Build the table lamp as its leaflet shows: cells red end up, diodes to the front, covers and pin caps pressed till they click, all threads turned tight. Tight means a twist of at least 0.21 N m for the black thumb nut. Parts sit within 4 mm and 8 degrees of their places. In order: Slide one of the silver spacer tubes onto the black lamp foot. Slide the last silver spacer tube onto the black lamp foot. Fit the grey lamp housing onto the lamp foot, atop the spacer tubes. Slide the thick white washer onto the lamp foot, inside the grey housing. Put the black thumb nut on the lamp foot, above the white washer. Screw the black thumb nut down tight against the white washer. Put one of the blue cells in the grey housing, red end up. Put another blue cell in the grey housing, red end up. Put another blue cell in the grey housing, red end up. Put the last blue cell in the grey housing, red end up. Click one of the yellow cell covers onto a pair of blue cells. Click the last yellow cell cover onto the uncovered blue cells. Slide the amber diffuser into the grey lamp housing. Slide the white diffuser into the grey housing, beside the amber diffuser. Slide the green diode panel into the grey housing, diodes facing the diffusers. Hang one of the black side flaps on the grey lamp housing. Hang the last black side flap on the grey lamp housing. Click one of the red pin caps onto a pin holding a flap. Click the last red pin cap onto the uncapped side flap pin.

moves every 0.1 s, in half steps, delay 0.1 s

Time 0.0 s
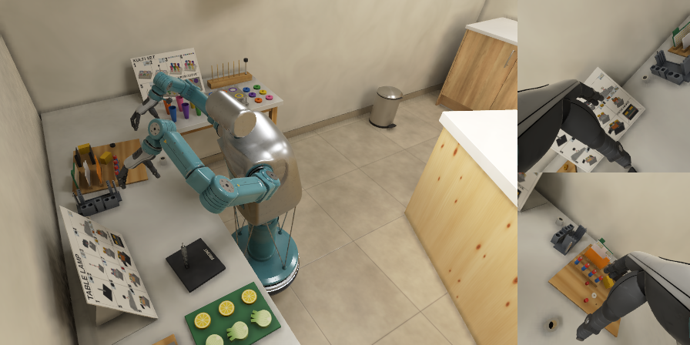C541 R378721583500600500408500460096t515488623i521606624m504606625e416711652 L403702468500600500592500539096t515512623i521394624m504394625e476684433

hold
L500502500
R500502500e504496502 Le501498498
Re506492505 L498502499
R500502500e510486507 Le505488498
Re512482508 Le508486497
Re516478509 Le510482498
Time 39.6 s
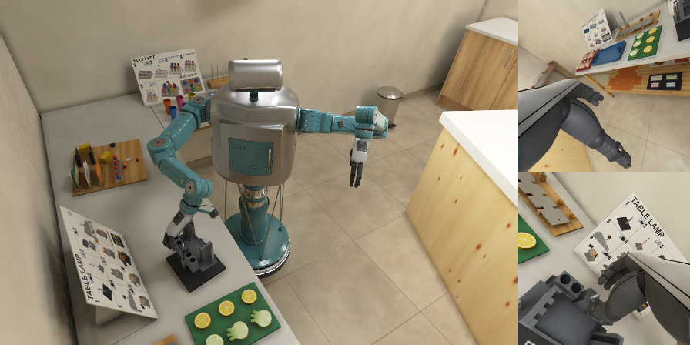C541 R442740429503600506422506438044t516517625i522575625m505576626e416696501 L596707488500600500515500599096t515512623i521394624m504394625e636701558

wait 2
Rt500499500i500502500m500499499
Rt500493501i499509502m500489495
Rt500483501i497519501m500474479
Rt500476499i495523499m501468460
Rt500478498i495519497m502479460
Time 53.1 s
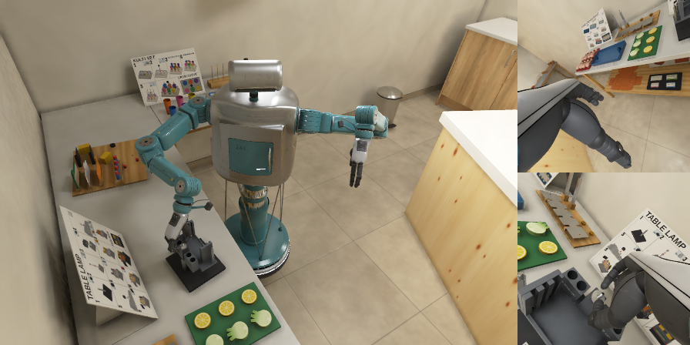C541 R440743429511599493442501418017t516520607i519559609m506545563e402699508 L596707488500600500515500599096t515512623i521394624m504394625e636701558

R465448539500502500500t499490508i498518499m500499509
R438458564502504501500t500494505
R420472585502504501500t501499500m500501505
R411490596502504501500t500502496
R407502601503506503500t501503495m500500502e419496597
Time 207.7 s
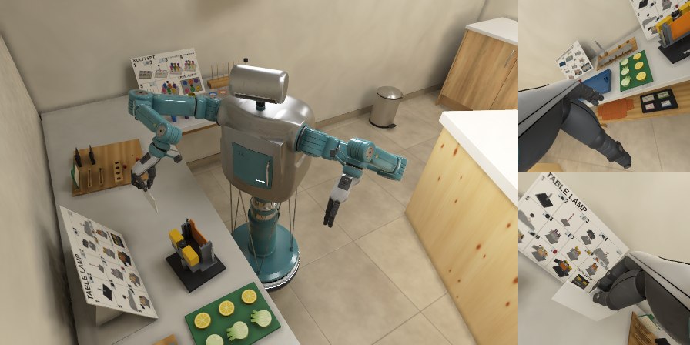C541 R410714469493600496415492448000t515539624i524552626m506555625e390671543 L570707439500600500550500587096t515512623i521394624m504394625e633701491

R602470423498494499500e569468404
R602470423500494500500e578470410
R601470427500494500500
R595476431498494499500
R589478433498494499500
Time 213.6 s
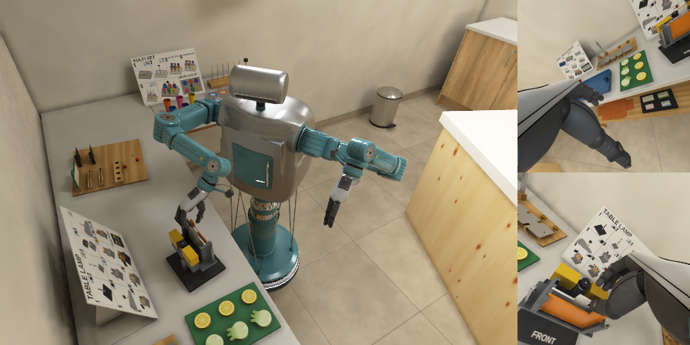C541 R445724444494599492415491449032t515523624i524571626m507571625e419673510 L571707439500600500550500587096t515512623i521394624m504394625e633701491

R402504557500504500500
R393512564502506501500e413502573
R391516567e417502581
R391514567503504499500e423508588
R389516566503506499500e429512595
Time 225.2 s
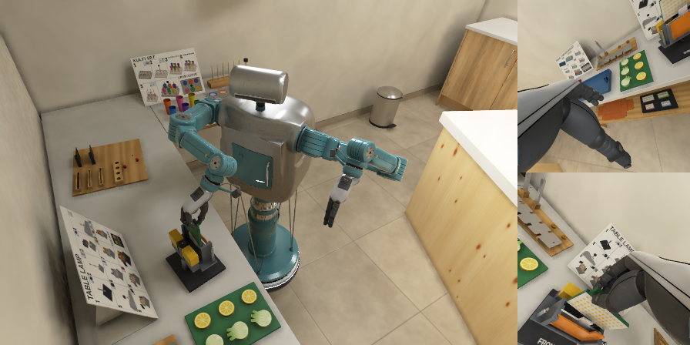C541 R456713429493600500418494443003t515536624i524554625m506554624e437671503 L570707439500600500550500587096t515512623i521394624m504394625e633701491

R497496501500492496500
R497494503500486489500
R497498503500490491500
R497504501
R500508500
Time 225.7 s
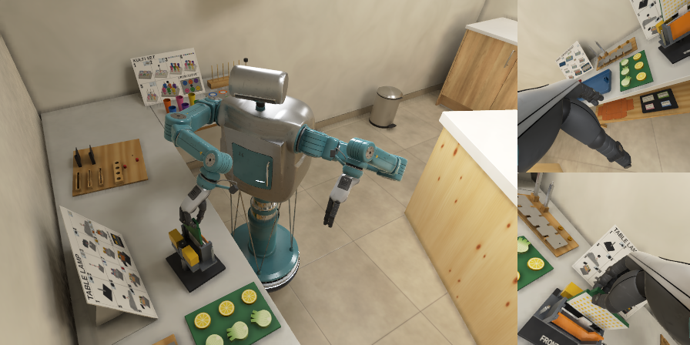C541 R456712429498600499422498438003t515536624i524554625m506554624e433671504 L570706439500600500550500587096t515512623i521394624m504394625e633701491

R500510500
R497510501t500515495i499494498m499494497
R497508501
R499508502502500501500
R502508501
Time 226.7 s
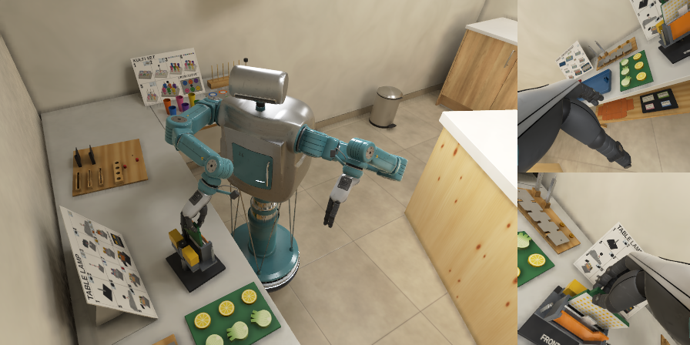C541 R456717429496600502422498438003t515536624i524554625m506555625e435673503 L570707439500600500550500587096t515512623i521394624m504394625e633701491

hold
R501514498
R501528498
R501542498502500501500
R500548500
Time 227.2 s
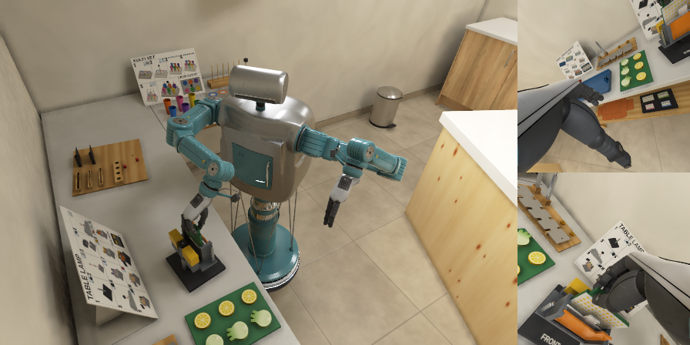C541 R456723428495600502422498438003t515536624i524554625m506555625e435676502 L570707439500600500550500587096t515512623i521394624m504394625e633701491

R502552501
R500550500
R500540500502502501500
R500528500
R502514501
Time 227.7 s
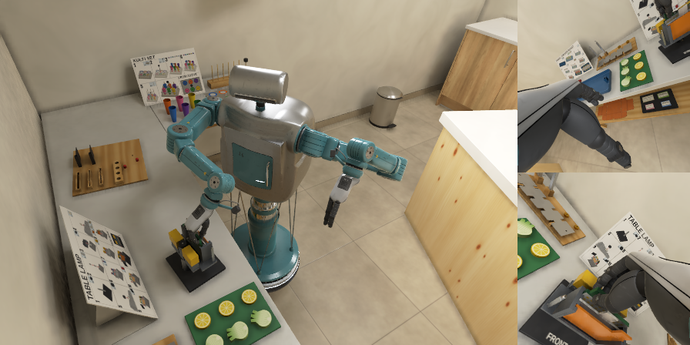C541 R456734429494600504421498438003t515536624i524554625m506555625e435683501 L570707439500600500550500587096t515512623i521394624m504394625e633701491

hold
hold
hold
Rt500507498i499497499m500497499
R500498500498500499500t500501500i500499500m500499500
R500496500t500499500i500501500m500501500
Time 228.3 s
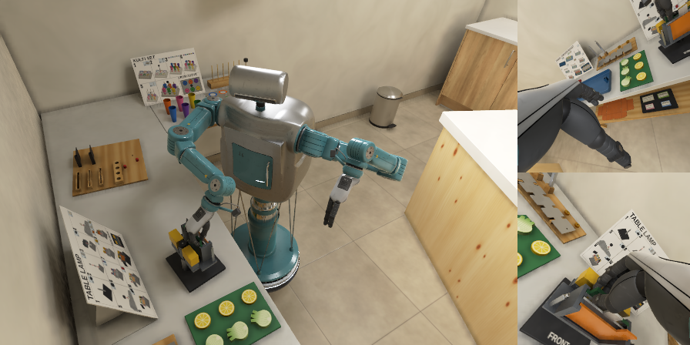C541 R456735429495600503421498438004t515535624i524554625m506555625e434683501 L570707439500600500550500587096t515512623i521394624m504394625e633701491

R500494500t500499500i500502500m500502500
R500484500t500498499i500503499m500502499
R499470502t500498500i500503500m500503500
R493458506t500492500i500510500m500509500
R481456513i500511500m500510500
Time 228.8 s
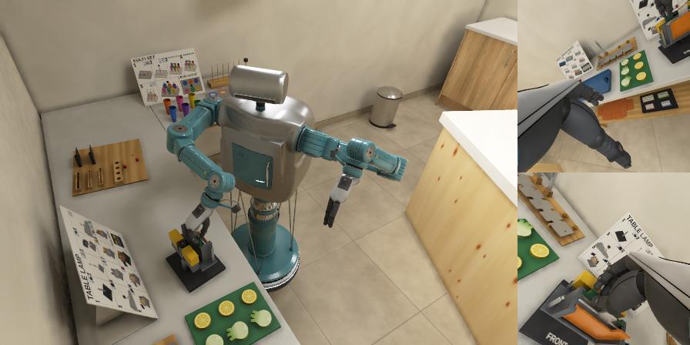C541 R456729429495600503421497438012t515532624i524559625m506560625e434680502 L570707439500600500550500587096t515512623i521394624m504394625e633701491

R456468529500502500500
R435486547500504500500i500504500
R412502564500504500500
R399512573500504500500
R393518577500506500500
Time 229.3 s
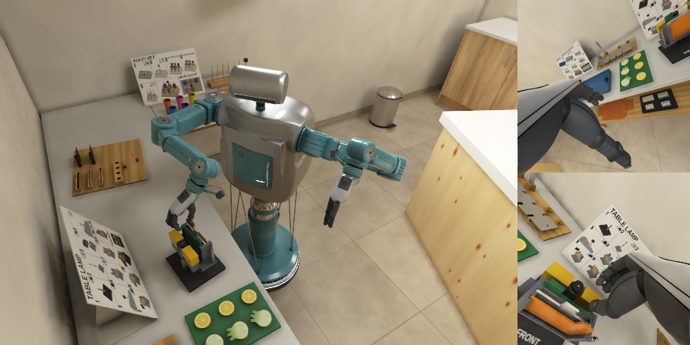C541 R438726442494600502420497440026t515526624i524568625m506567625e413678513 L570707439500600500550500587096t515512623i521394624m504394625e633701491

R393520577500508500500e407506581
R393520577500506500500e418504586
R393518577500506500500e422510595
R395520578500506500500e432514599
R395520578500506500500e440518605
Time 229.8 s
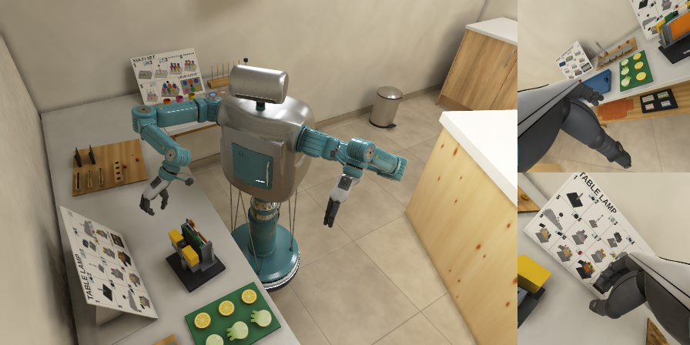C541 R410731463495600501416496445026t515526624i524568625m506567625e391681537 L570707439500600500550500587096t515512623i521394624m504394625e633701491

R393518577500506500500e452512606
R392520579500506500500
R393520577500506500500
R395522578500506500500
R395520578499506502500
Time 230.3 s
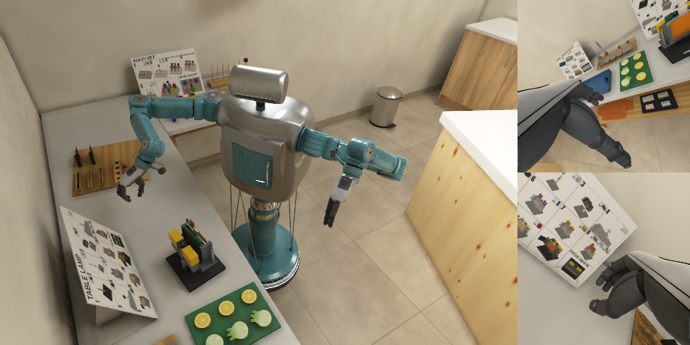C541 R381736484495600500414496450026t515526624i524568625m506567625e382686567 L570707439500600500550500587096t515512623i521394624m504394625e633701491

R396518580499506502500
R398518581500506500500
R399520584500506500500
R399520584497506501500
R402520587497506501500
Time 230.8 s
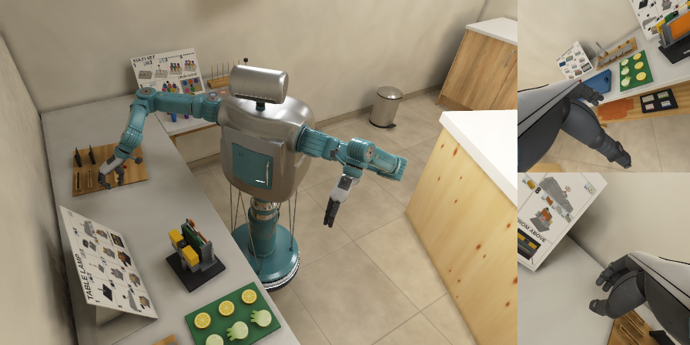C541 R354741506495600500411495454026t515526624i524568625m506567625e383691592 L570707439500600500550500587096t515512623i521394624m504394625e633701491

R403518588499506502500
R405520589500506500500
R408520592500506500500
R411520596497506501500
R412518599497506501500
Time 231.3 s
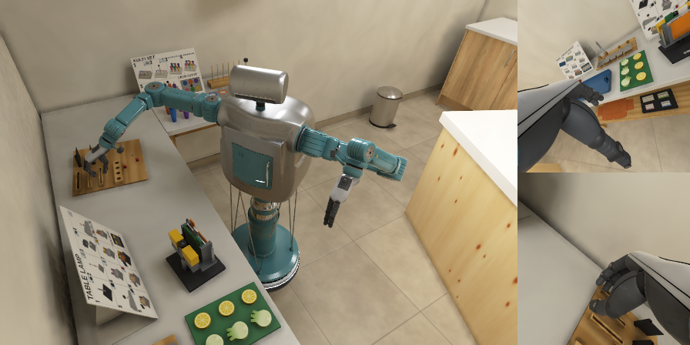C541 R327747534495600499409495460026t515526624i524568625m506567625e389692606 L570707439500600500550500587096t515512623i521394624m504394625e633701491

R416518600499506502500
R419520602499506502500e512508523 Le499500502
R422520605499506502500
R427518608499506502500
R436518607500506500500
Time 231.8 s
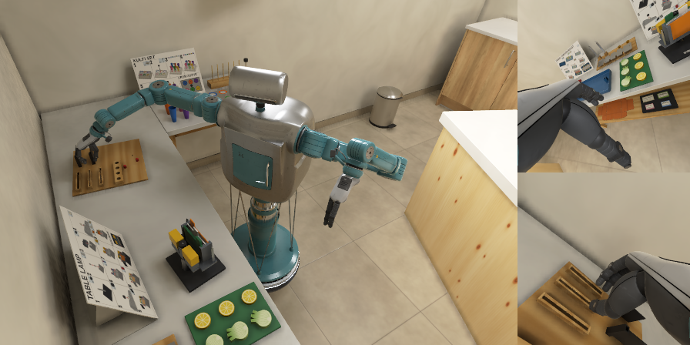C541 R309752559494600498407494464026t515526624i524567625m506567625e391693611 L570707439500600500550500587096t515512623i521394624m504394625e633701491

R445516603499506502500
R454514593499504502500
R466512575
R477508556500502500500
R482506545
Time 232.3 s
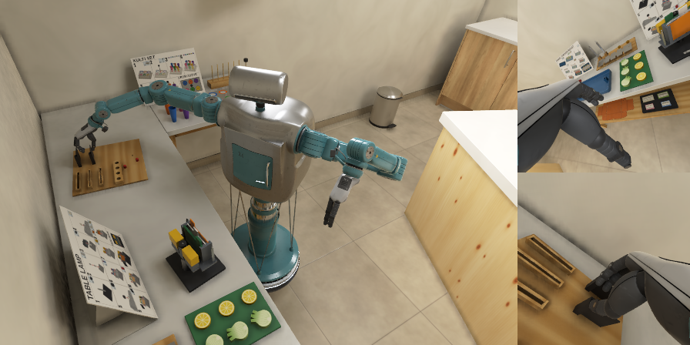C541 R298755581494600497406493467026t515526624i524567625m506567625e391693610 L570707439500600500550500587096t515512623i521394624m504394625e633701491

R485506539500502500500
R491504525
hold
hold
hold
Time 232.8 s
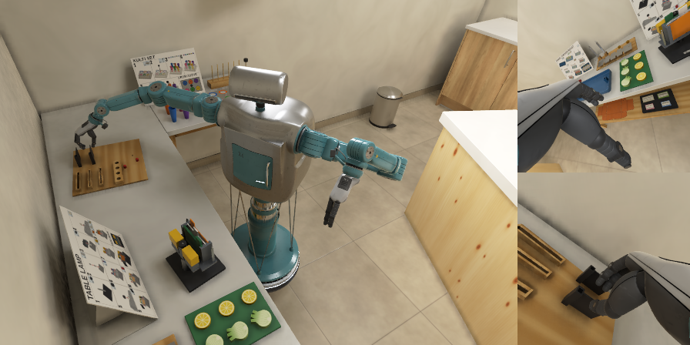C541 R296756587494600497405493468026t515526624i524567625m506567625e390694609 L570707439500600500550500587096t515512623i521394624m504394625e633701491

R501512498502500501500t501506500i500496500m501496500
R501524498
R501530498t500506500i500495500
R500530500t500505500i500495500m500496500
R500528500t500504500i500495500m500496500
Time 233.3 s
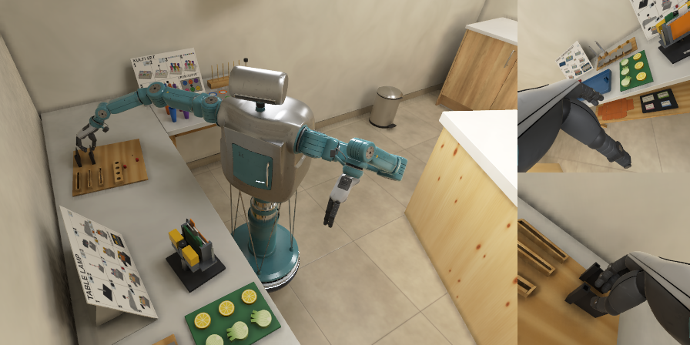C541 R296761586494600498406493468015t515532624i524562625m507563625e389695607 L570707439500600500550500587096t515512623i521394624m504394625e633701491

R500526500t500504500i500495500m500496500
R500520500t500505500i500495500m500496500
R499512502t500505500i500495500m500496500
Rt500505500i500495500m500496501
Rt500505500i500495500m500496500
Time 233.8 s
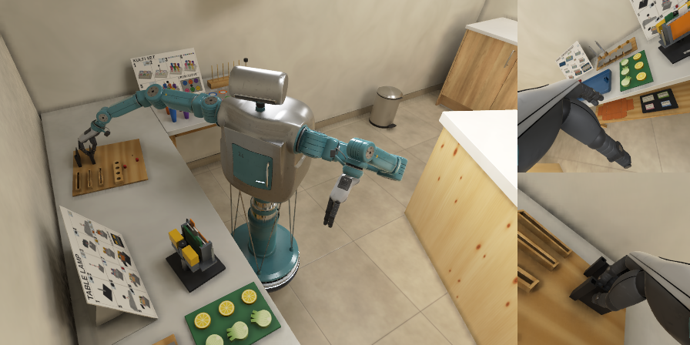C541 R296766587493600498405493468002t515539625i524555626m507557625e388696605 L570707439500600500550500587096t515512623i521394624m504394625e633701491

Rt500503500i499495500m500495500
Rt500503499i499499499m500499499
Rt501509497i499497498m499497498
Rt501515494i498495497m499496497
Rt502516494i498493497m499493497
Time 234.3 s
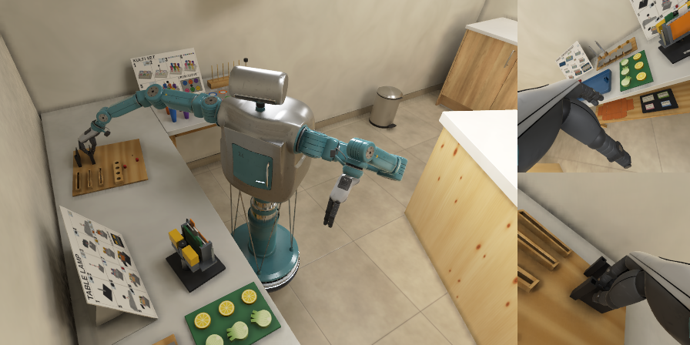C541 R296766587493600498405493468000t515541625i524553625m506555625e388696605 L570707439500600500550500587096t515512623i521394624m504394625e633701491

R501492498
R500476500
R500460500
R500448500
R501444498
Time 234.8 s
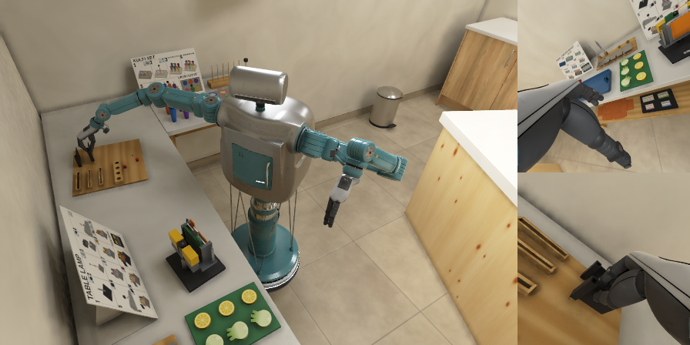C541 R296758586493600498406493468000t515541624i524554625m506555625e390694608 L570707439500600500550500587096t515512623i521394624m504394625e633701491

R500442500
R500448500
R500458500
R500474500
hold
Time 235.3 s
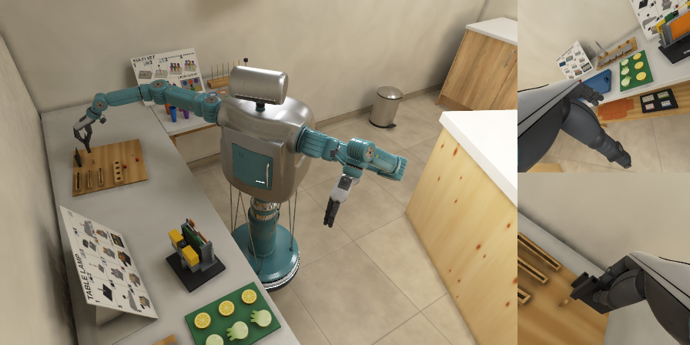C541 R296746586493600498406493468000t515541624i524554625m506555625e391692611 L570707439500600500550500587096t515512623i521394624m504394625e633701491

R500498500
hold
hold
B502503503
B507511513
B514523528
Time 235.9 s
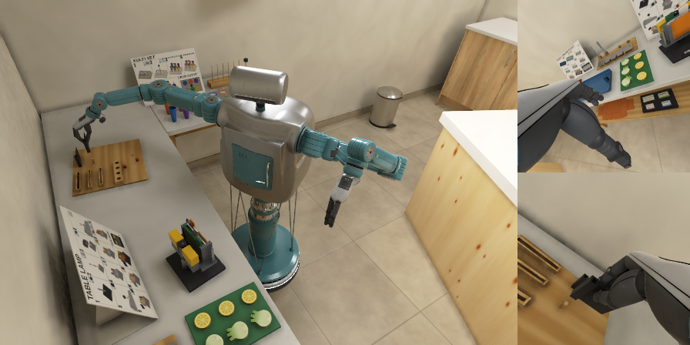C541 R296747581494600498406493467000t515541624i524554625m506555625e392692607 L573706439500600500548500588096t515512623i521394624m504394625e635701491

B521535541
B526544550
R503496499501502503500 B528549555
R502498501 B529550558
R502498501500500500500 B528548556
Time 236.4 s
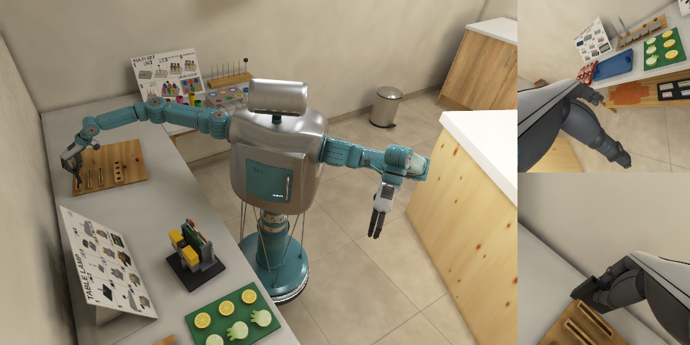C541 R315746506493600497415492447000t515541624i524554625m506555625e400692559 L615707427500600500528500596096t515512623i521394624m504394625e661701491

R500500500 B525544550
B521536541
B515525530
B507513516
hold
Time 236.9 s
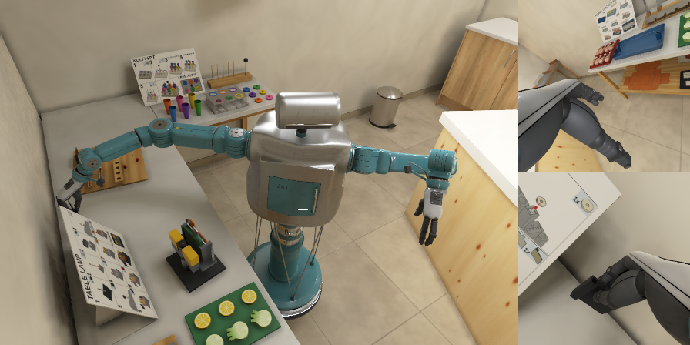C541 R331746468494600496422493438000t515541624i524554625m506555625e412692525 L640707424500600500517500599096t515512623i521394624m504394625e680701495

hold
hold
hold
hold
hold
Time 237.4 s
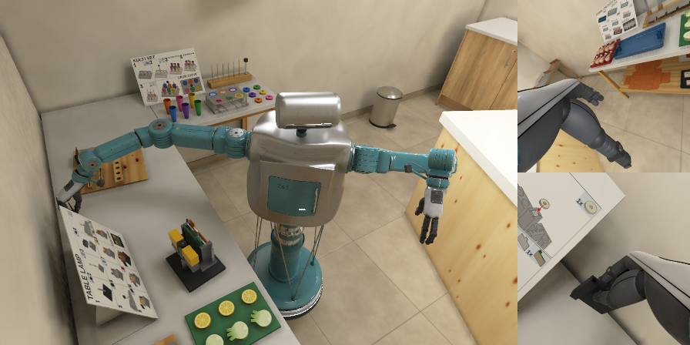C541 R331746469494600496422493438000t515541624i524554625m506555625e411692525 L639707425500600500517500599096t515512623i521394624m504394625e680701495

hold
Rt501514495
R500500500
hold
R500498500
R503484499
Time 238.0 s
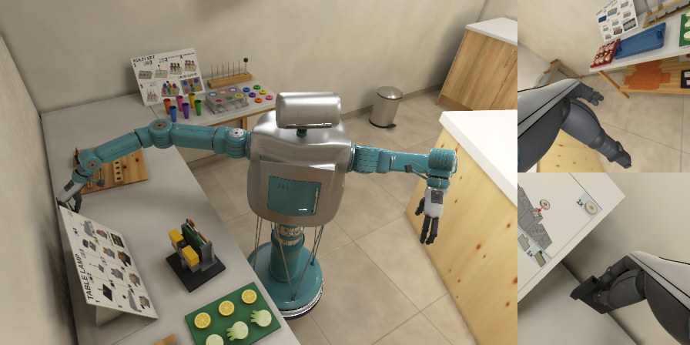C541 R331746469494600496422493438000t515541624i524553625m506555625e412692525 L639707425500600500517500599096t515512623i521394624m504394625e680701495

R506468501500496500500
R517448501500486500500
R534434498500474500500
R560428494500454500500
R582434493500438500500
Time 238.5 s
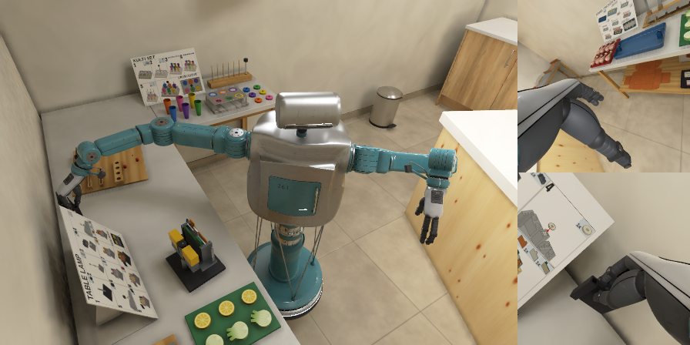C541 R336734468494600495431493428000t515541624i524553625m506555625e413691531 L639707425500600500517500599096t515512623i521394624m504394625e680701495

R596448495501428498500
R602462493499424497500
R601472490499422497500
R601480490499422497500
R603486491499422497500e497508497
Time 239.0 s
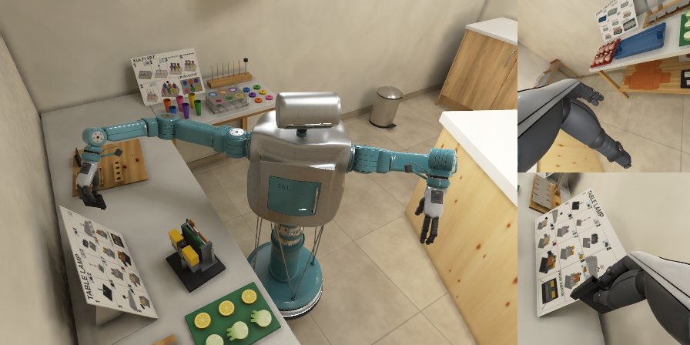C541 R362722466498600493491493401000t515541624i524553625m506555625e415692538 L639707425500600500517500599096t515512623i521394624m504394625e680701495

R603488491501424498500e497510492
R601490490501424498500
R601490490501422498500
R603490489501422498500
R603488489501422498500
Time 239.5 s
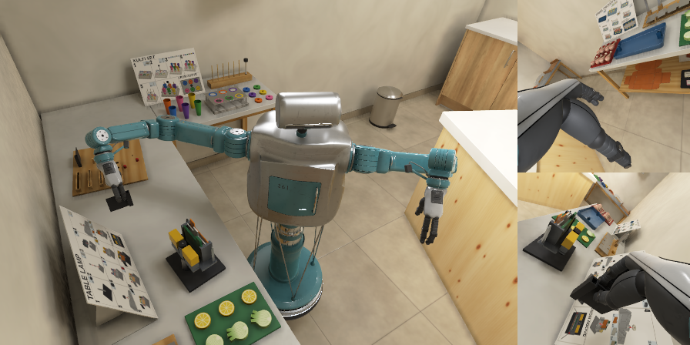C541 R388719464503600493557493418000t515541624i524553625m506555625e414692535 L639707425500600500517500599096t515512623i521394624m504394625e680701495

R602488489501422498500
R602488487502424496500
R601490486502424496500
R601490484501422498500
R600490482501422498500
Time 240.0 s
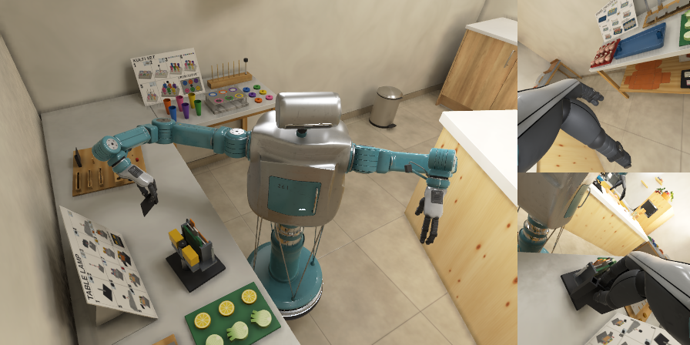C541 R415716461507600497596493474000t515541624i524553625m506555625e411691525 L639707425500600500517500599096t515512623i521394624m504394625e680701495

R601490480501424498500
R600488477501424498500
R598488476501424498500
R596488471501424498500e507480398
R594490466501426498500
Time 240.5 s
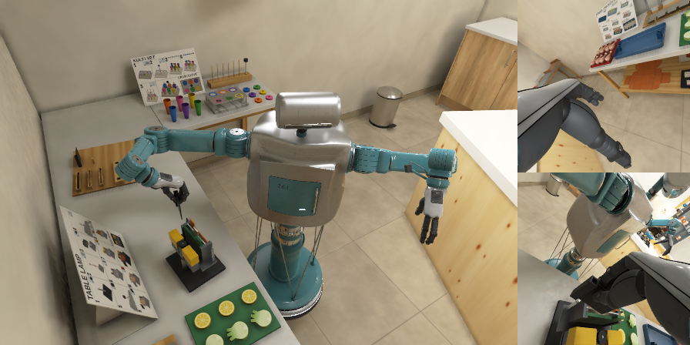C541 R441713455507600503590493543000t515541624i524553625m506555625e411687502 L639707425500600500517500599096t515512623i521394624m504394625e680701495

R591488458500426500500e530466384
R589490448500426500500e546446378
R584490430500426500500e571416376 Le502498505
R580494415500426500500e597400381
R568508412498432499500e610416392
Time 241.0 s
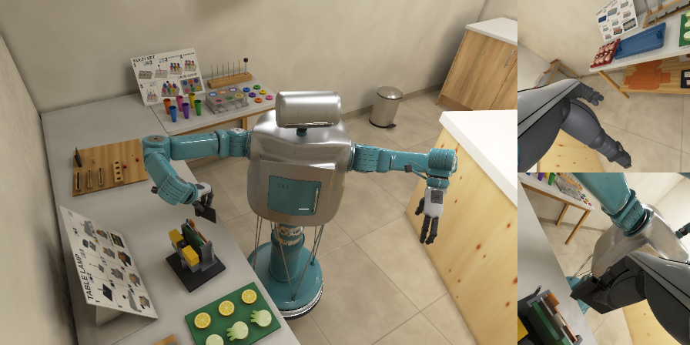C541 R464711440503600507542492590000t515541624i524553625m506555625e427670470 L639707425500600500517500599096t515512623i521394624m504394625e680700495

R558526421498442499500e607442414
R537546447498462499500e573482441
R520556470498480499500e533514466
R506550487498492499500e507522484
R502534496
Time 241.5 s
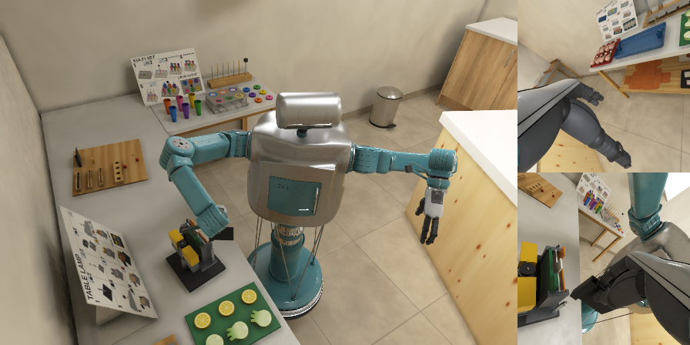C541 R475721425501600508505492600000t515541624i524553625m506555625e443666455 L639706425500600500517500599096t515512623i521394624m504394625e680700495

R500516500
R500506500
hold
hold
hold
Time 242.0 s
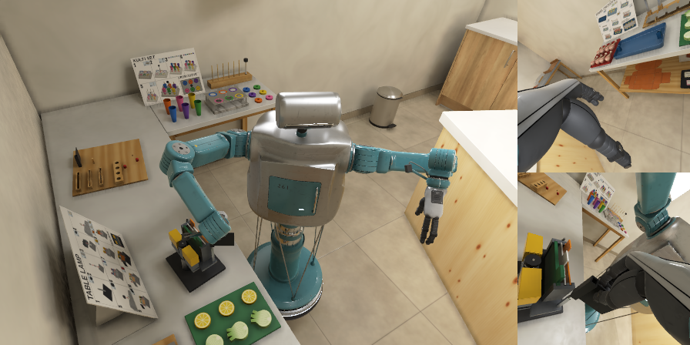C541 R475723425501600508505492600000t515541624i524553625m506555625e442667455 L639707425500600500517500599096t515512623i521394624m504394625e680700495

R500502500
R496506498501502498500
R496508498501504498500
R498510499
R499512502
R499512502
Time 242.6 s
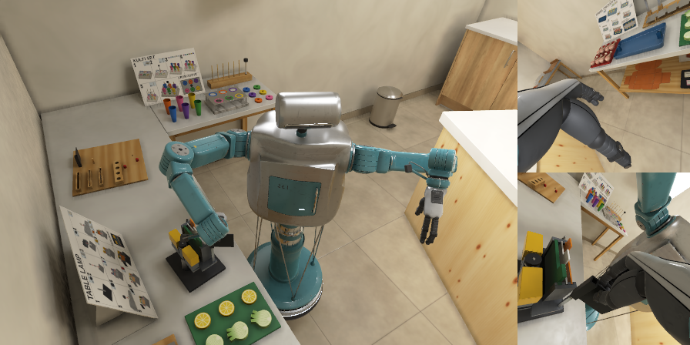C541 R475725425502600508507492599000t515541624i524553625m506555625e441668455 L639707425500600500517500599096t515512623i521394624m504394625e680700495

R500512500
R500512500
R500510500
R500510500
R500510500
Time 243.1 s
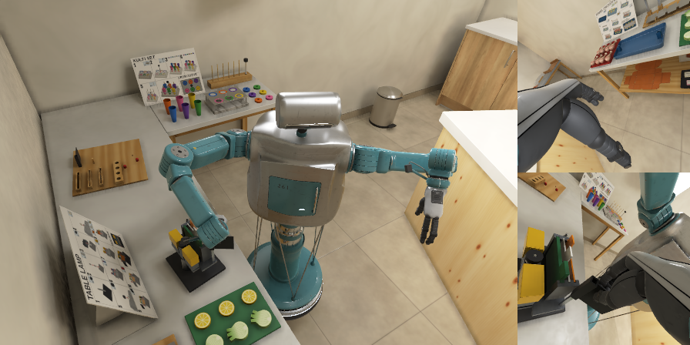C541 R475728425502600508507492599000t515541624i524553625m506555625e441670454 L639707425500600500517500599096t515512623i521394624m504394625e680700495

R500508500
hold
hold
hold
R500512500
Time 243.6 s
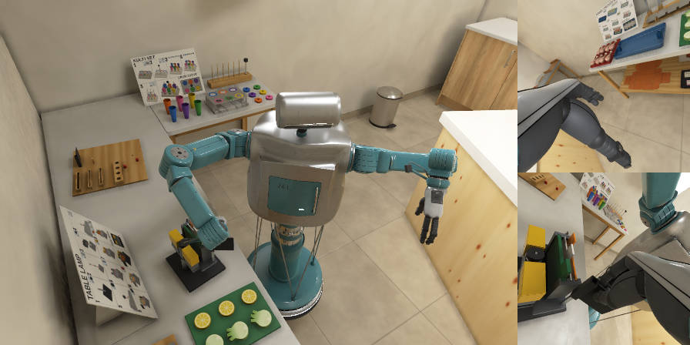C541 R475730425502600508507492599000t515541624i524553625m506555625e441671454 L639707425500600500517500599096t515512623i521394624m504394625e680700495

R500524500e504504495
R498538499
R501544498
R500548500500502500500
R500546500
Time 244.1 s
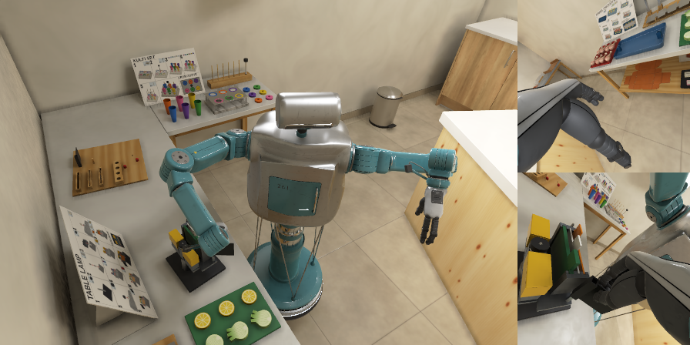C541 R475740425502600508507492599000t515541624i524553625m506555625e441675453 L639707425500600500517500599096t515512623i521394624m504394625e680700495

R498536499
R500524500
R500512500
hold
hold
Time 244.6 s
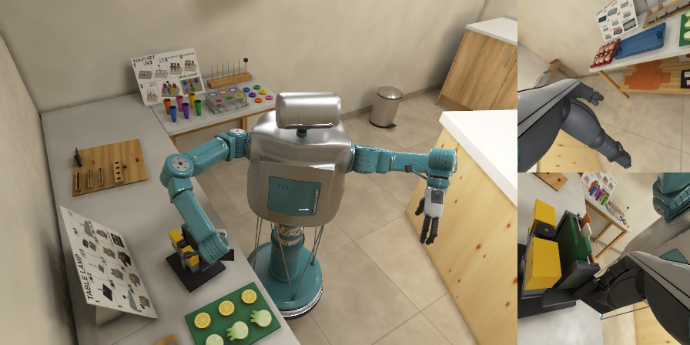C541 R475745425502600508507492599000t515541624i524553625m506555625e441678452 L639707425500600500517500599096t515512623i521394624m504394625e680700495

hold
R500498500t500507498i499497499m500496499
Rt499500500i500499500m500499500
R500496500t500499500i500501500m500501500
R500494500t500499500i500502500m500502500
R500484500t500499500i500503500m500503500e501488503
R500472500t500498500i500503500m500503500e503480503 Le500504496
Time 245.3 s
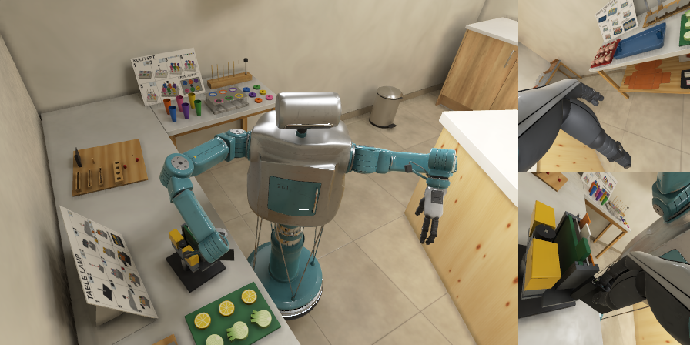C541 R474744425502600508508492599002t514539625i524556626m506557626e441677452 L639707425500600500517500599096t515512623i521394624m504394625e680700495

R500458500t500491500i500508500m500508500e503476503
R500452500t501488500i500511500m500511500e499478506
R500448500m500508500e499478508
R500448500e500476509
R500458500
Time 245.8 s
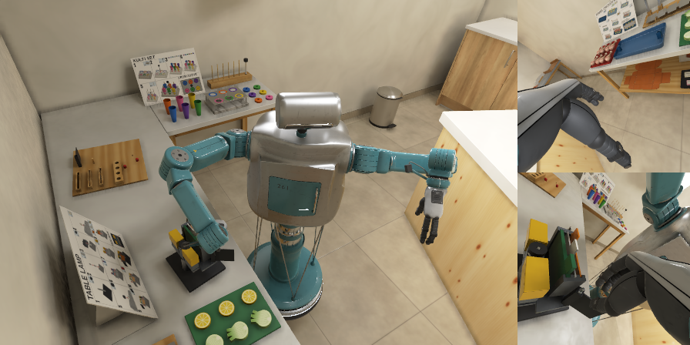C541 R474731425502600508507492599025t515527625i524567626m506567626e441671454 L639706425500600500517500599096t515512623i521394624m504394625e680701495

R502472501
R500486500
hold
R500500500
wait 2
B498498499
B493494498
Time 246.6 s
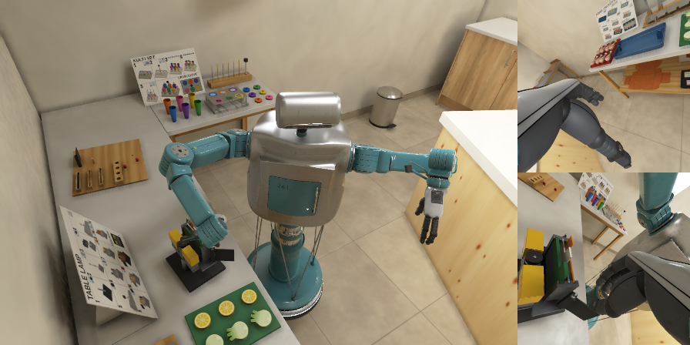C541 R474727425502600508508492599026t515527625i524568626m506568626e441669455 L638707425500600500517500599096t515512623i521394624m504394625e679701495

B486488496
B479482493
B472476491
B466470489
B461466487
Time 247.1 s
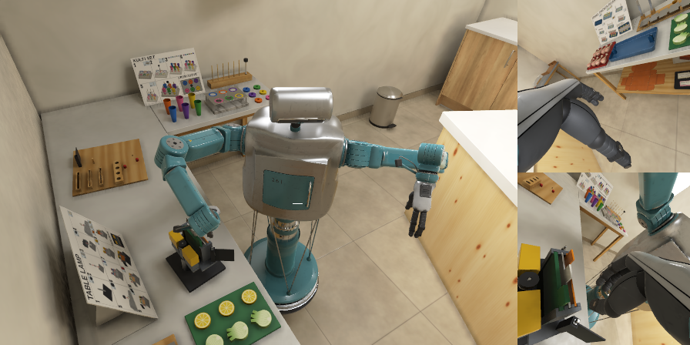C541 R463727442502600508510492599026t515527625i524568626m506568626e431669473 L627707437500600500520500598096t515512623i521394624m504394625e670701506

B457463486
B454460485
B452458484
B450457483
B450457483
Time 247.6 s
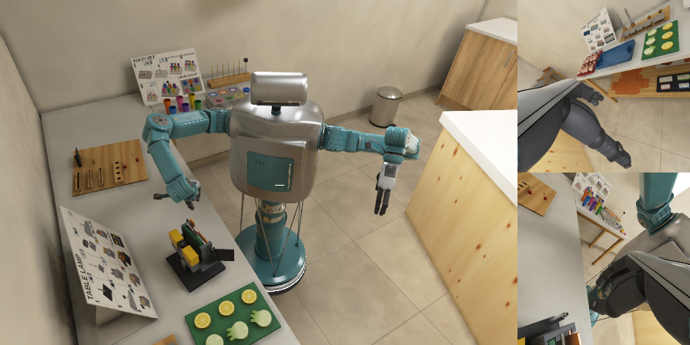C541 R443727473502600508516492598026t515527625i524568626m506568626e410669510 L607707460500600500525500597096t515512623i521394624m504394625e651701528

B451457484
B453459485
B456462485
B459465486
B464469488
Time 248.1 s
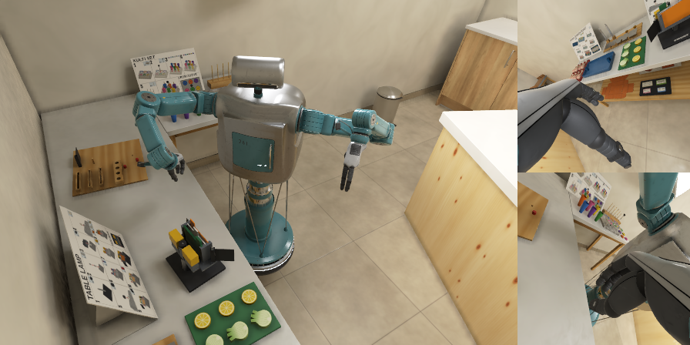C541 R421727514503600508522492597026t515527625i524568626m506568626e393669548 L583706489500600500532500595096t515512623i521394624m504394625e634701552

B470474490
B477480492
R502500496 B484485495
B490491497
hold
